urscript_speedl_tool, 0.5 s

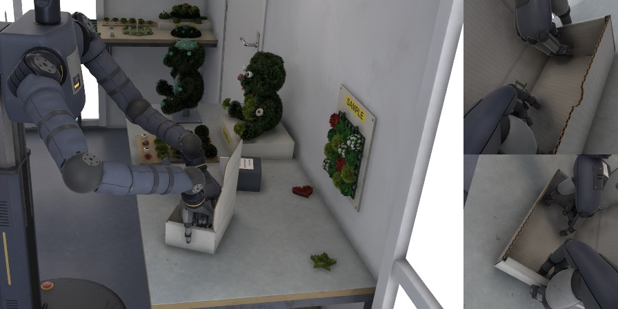R -46 1001 1455, -7 97 -24, 31 25 92, 0, tips 15 34 124, 17 53 123, 7 44 69, -10 43 58, -21 40 55. L -15 1022 1609, 0 100 0, -63 0 77, 47, tips 15 -5 124, 15 -90 125, 6 -44 74, -10 -40 66, -21 -40 59. Base. Camera 1038, 3 45 89, 100 -7 0

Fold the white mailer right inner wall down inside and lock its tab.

speedl(in_tool([0.000, 0.000, 0.000, 0.00, 0.00, 0.00]), a=5) # right
rq_move(255) # right
set_thumb([0.000, -0.011, 0.005]) # right
set_index([-0.002, 0.011, 0.008]) # right
set_middle([0.000, 0.002, -0.006]) # right
set_ring([0.000, 0.001, -0.002]) # right
set_little([-0.001, 0.001, -0.006]) # right
speedl(in_tool([0.000, 0.001, 0.000, 0.00, 0.00, 0.00]), a=5) # left
rq_move(97) # left
set_thumb([0.000, 0.005, -0.001]) # left
set_index([0.000, 0.000, 0.000]) # left
set_middle([0.000, 0.000, 0.000]) # left
set_ring([0.000, 0.000, 0.000]) # left
set_little([0.000, 0.000, 0.000]) # left
set_base([0.000, 0.000, 0.000])
